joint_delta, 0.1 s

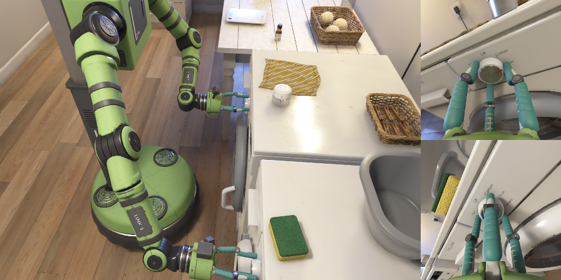R joints 36 58 -106 27 86 62 58, 505 -635 777, 100 -6 -6, -8 -91 -41, 50. L joints 36 12 -101 86 -55 -90 -65, 487 -5 777, 100 0 0, 0 -100 9, 50. Torso joints 684. Camera 430 -938 1528, -6 70 -72, 100 8 0

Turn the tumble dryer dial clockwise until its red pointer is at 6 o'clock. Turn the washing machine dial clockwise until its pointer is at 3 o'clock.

R498491508489501496680485 L549489436495549468178485
